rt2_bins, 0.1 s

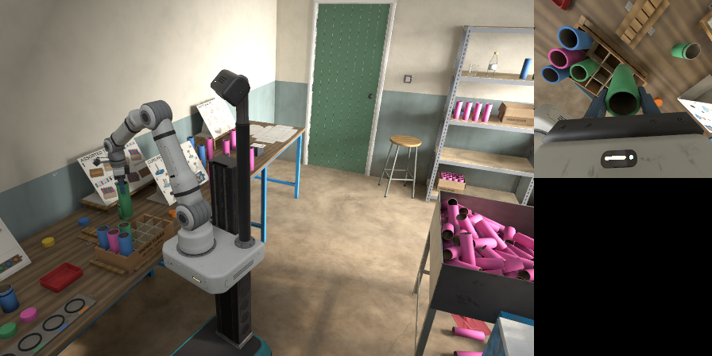R 71 -477 301, 0 -1 -100, -54 -84 1, 53. Base. Camera 837 917 1057, -73 -53 -43, -59 81 1

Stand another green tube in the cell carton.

0 136 133 120 128 128 128 137 128 128 128
